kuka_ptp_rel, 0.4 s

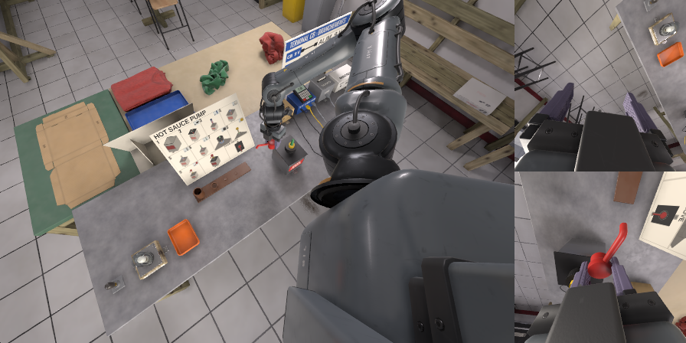R joints 63 104 -102 119 -57 -12 37, 190 -525 1008, -6 -1 -100, 90 -44 -5, 40. L joints -28 130 30 117 -69 28 142, 424 358 1284, 0 0 -100, 0 -100 0, 94. Torso joints 766. Base. Head -79 66. Camera 171 -59 1717, 8 -40 -91, -98 -19 0

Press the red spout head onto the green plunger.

R: PTP_REL {A1 -1.80, A2 3.53, A3 1.05, A4 2.25, A5 3.28, A6 -0.27, A7 -17.73}
R: GRIP(30.1)
